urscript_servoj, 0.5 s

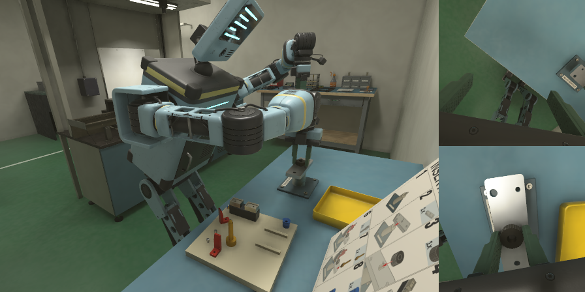R joints 114 5 -85 86 -91 95 -10, 473 45 100, -1 1 -100, 100 1 -1, 31. L joints 146 64 -87 114 -64 112 -102, 389 320 296, 0 1 -100, 38 -93 -1, 110. Torso joints 417. Base. Camera 625 -714 434, -51 79 -34, 85 53 -4
servoj([1.9910, 0.0938, -1.4837, 1.5019, -1.5939, 1.6494, -0.1777]) # right
rq_move(182) # right
servoj([2.5455, 1.1111, -1.5110, 1.9966, -1.1157, 1.9503, -1.7739]) # left
rq_move(0) # left
set_torso([0.417])
set_base([0.000, 0.000, 0.0000])

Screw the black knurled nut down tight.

servoj([1.9825, 0.0906, -1.4736, 1.4950, -1.6014, 1.6630, 0.9412]) # right
rq_move(193) # right
servoj([2.5450, 1.1101, -1.5115, 1.9955, -1.1163, 1.9501, -1.7743]) # left
